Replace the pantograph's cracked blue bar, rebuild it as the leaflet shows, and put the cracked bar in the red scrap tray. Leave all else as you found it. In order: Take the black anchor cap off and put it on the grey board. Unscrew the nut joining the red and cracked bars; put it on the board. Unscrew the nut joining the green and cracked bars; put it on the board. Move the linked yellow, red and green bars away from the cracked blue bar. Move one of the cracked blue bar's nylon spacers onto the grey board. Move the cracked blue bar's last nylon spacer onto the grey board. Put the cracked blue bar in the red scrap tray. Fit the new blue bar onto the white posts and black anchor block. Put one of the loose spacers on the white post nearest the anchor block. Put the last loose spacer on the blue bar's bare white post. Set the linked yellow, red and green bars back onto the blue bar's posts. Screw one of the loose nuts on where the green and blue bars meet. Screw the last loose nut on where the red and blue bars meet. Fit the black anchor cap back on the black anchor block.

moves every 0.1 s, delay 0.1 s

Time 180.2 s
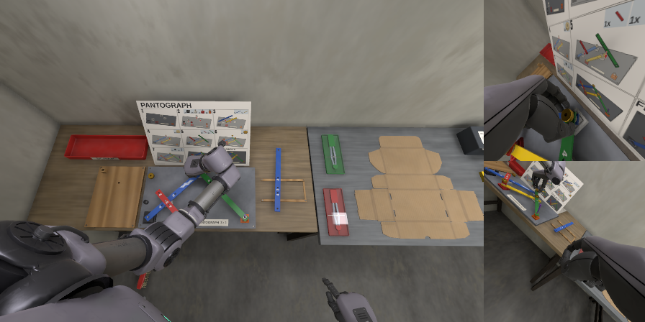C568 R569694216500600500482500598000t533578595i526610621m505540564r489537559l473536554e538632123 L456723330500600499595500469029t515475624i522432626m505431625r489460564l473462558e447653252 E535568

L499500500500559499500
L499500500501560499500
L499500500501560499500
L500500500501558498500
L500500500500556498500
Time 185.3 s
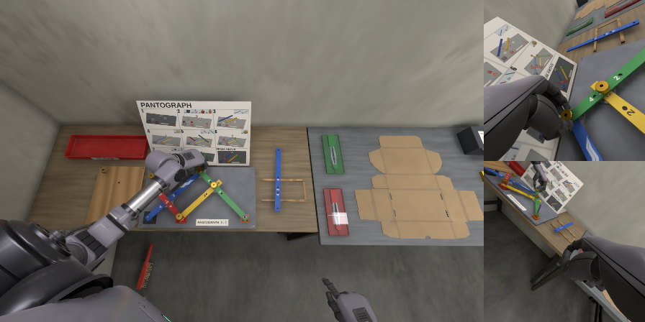C568 R569694216500600500482500598000t533578595i526610621m505540564r489537559l473536554e538632123 L455723330500600498428499431017t514470624i522438625m505439625r488457556l472460551e405648246 E535568

L500501499501448502500
L500501499501447502500
L500501499501445502500
L500500499501442502500
L500500500501441502500
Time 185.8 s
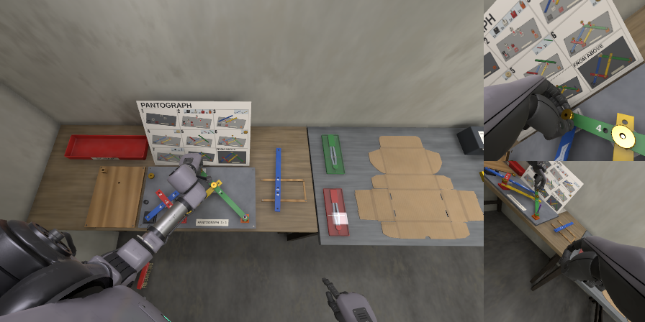C568 R566693215500600500482500598000t533578595i526610621m505540564r489537559l473536554e535631122 L453722329501600499512498401017t515470624i522438625m505439625r488457556l472460551e422652235 E535568

L500500500500439502500
L500500500500439502500
L500500500500440502500
L501500500499440501500
L500500500499441501500
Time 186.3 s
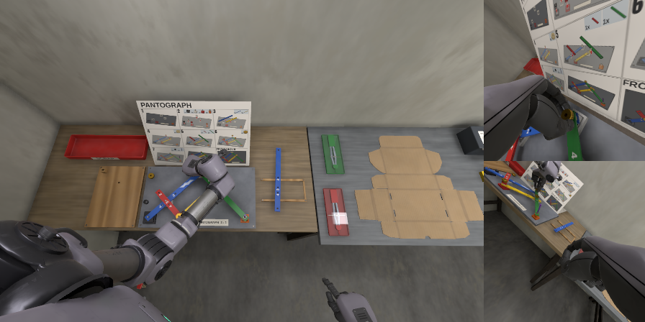C568 R569694216500600500482500598000t533578595i526610621m505540564r489537559l473536554e538632123 L455723330501600500592499462017t515470624i522438625m505439625r488457556l472460551e445653249 E535568

L500500500499441501500
L500500500499442501500
L500499500499449501500
L500499500498460501500t503473489i499515495m500512494
L500500500499475500500t501486496i499507498m500506498
